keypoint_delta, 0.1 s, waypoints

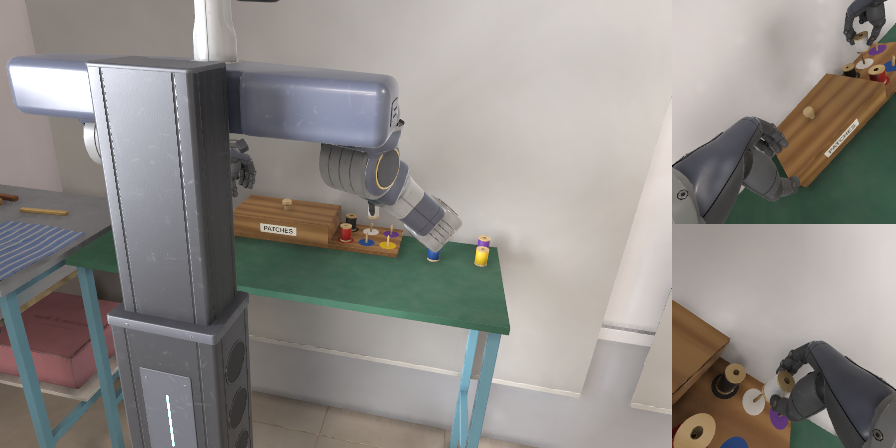R 133 532 1362, 6 96 26, 22 -27 94, 28, tips 15 24 124, 23 67 125, 7 66 125, -10 43 56, -22 42 51. L -248 469 1307, 3 99 10, -47 10 -88, 45, tips 15 -16 125, 20 -77 125, 4 -76 125, -12 -77 121, -27 -79 109. Base. Camera 631, 1 40 92, 100 -4 0

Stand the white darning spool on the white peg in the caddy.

R496508502504496515498504488t501512497i499494498m500495498r500500500l501499501 L501501501497500496501499503t500500500i500500500m500500500r500500500l500501500 B500500500
